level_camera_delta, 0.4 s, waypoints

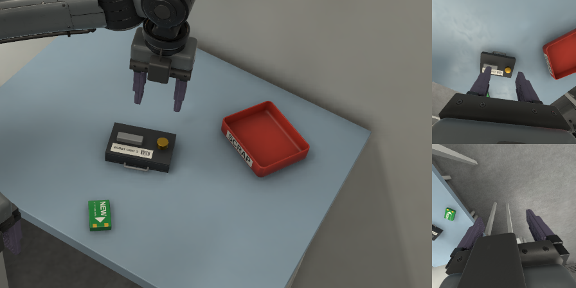R -193 827 466, 0 100 0, -65 0 -76, 94. L 20 855 816, 0 100 0, 99 0 -14, 54. Base. Camera 975, 10 76 64, 99 -13 0

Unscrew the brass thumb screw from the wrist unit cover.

R500500500 L505520493500590500479 B499500500
